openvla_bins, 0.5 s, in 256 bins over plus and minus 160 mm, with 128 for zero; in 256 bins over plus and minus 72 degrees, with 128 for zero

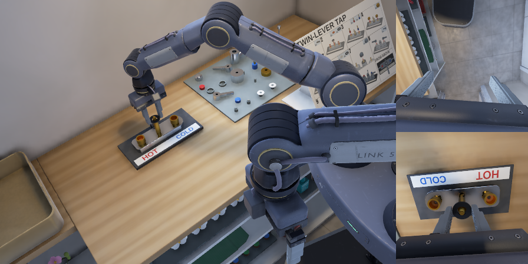R -149 -50 1305, 14 69 71, -80 50 -33, 37. L 130 161 652, 14 69 71, 35 64 -69, 110. Base. Camera 974, -14 -69 -71

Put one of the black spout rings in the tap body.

129 132 132 128 128 128 72 128 128 128 128 128 128 255 128 128 128
